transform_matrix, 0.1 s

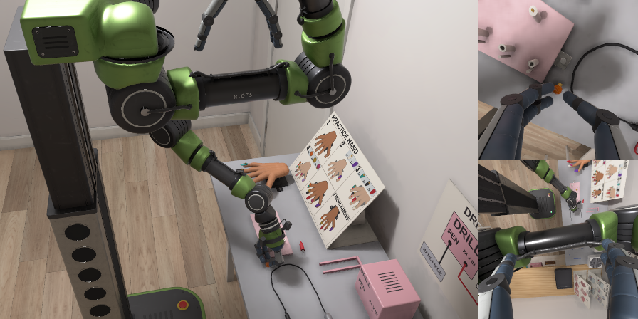R 277 -199 1628, 0 0 -100, 100 0 0, 126, tips 0 -75 146, 12 74 147, -12 74 147. L 421 -111 813, 0 0 -100, 42 -91 0, 13, tips 0 16 145, 12 -15 147, -12 -15 146. Base. Camera 88 -982 2021, 19 74 -65, 98 -22 3
right matrix: 0.000 1.000 -0.003 0.277 1.000 0.000 0.000 -0.199 0.000 -0.003 -1.000 1.628; gripper: 0.126; thumb: 0.000 -0.075 0.146; index: 0.012 0.074 0.147; middle: -0.012 0.074 0.147
left matrix: 0.905 0.425 -0.005 0.421 0.425 -0.905 0.000 -0.111 -0.005 -0.002 -1.000 0.813; gripper: 0.013; thumb: 0.000 0.016 0.145; index: 0.012 -0.015 0.147; middle: -0.012 -0.015 0.146
base: 0.000 0.000 0.000

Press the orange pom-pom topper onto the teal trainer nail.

right matrix: 0.000 1.000 -0.003 0.277 1.000 0.000 -0.001 -0.199 -0.001 -0.003 -1.000 1.628
left matrix: 0.905 0.426 -0.003 0.422 0.426 -0.905 0.000 -0.111 -0.003 -0.001 -1.000 0.805; thumb: 0.000 0.015 0.145; middle: -0.012 -0.014 0.146
